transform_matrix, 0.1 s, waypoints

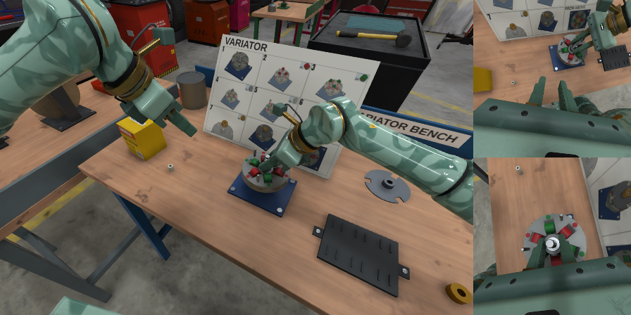R 506 27 114, 14 53 -83, 96 -27 -1, 26. L 423 195 268, 39 -32 -86, -64 -77 -1, 27. Base. Camera 120 19 519, 68 16 -72, 23 -97 0
right matrix: 0.230 0.963 0.139 0.506 0.802 -0.268 0.534 0.027 0.552 -0.011 -0.834 0.114; gripper: 0.026
left matrix: 0.662 -0.640 0.391 0.423 -0.555 -0.769 -0.318 0.195 0.504 -0.006 -0.864 0.268; gripper: 0.027
base: 0.000 0.000 0.000

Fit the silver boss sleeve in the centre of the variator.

right matrix: 0.230 0.963 0.141 0.506 0.803 -0.270 0.531 0.026 0.550 -0.009 -0.835 0.114; gripper: 0.029
left matrix: 0.664 -0.637 0.391 0.424 -0.550 -0.771 -0.321 0.195 0.506 -0.002 -0.862 0.268
base: 0.000 0.000 0.001
